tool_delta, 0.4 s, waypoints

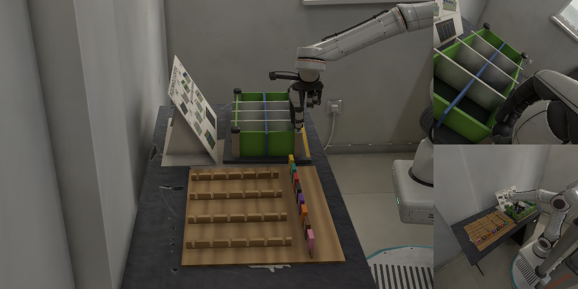R 246 797 1820, 0 100 1, 5 -1 100, 23, tips 22 43 176, 34 86 179, 9 89 177, -14 61 79, -31 59 72. Base. Camera 941, -1 43 90, 100 3 0

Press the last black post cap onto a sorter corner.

R501498514500499500486t502515496i498491497m500494498r499500500l501500500 B500501500
